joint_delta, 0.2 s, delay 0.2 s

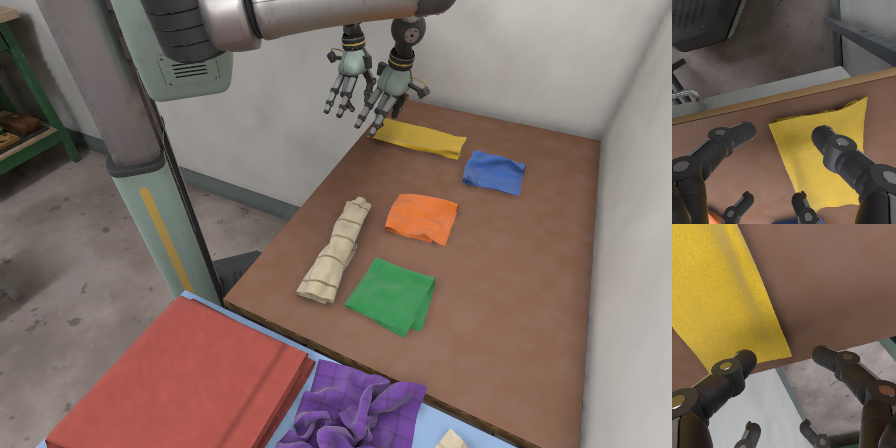R joints 97 16 -109 93 -67 11 -43, 505 -21 888, -8 12 -99, -86 -51 1, 43, tips 0 -31 145, 23 103 129, 0 30 147, -23 102 129. L joints 108 26 -122 117 -54 -1 24, 460 80 890, 8 -12 -99, 90 45 1, 44, tips 0 32 145, 23 -103 129, 0 -30 146, -23 -100 131. Torso joints 732. Base. Camera 87 -892 1429, 21 68 -70, 95 -31 -2

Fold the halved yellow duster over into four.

R487533520510491469625500t500500500i500500500m500500500r500500500 L501477489421517568304501t500499500i500500500m500500500r500497498 B500500500
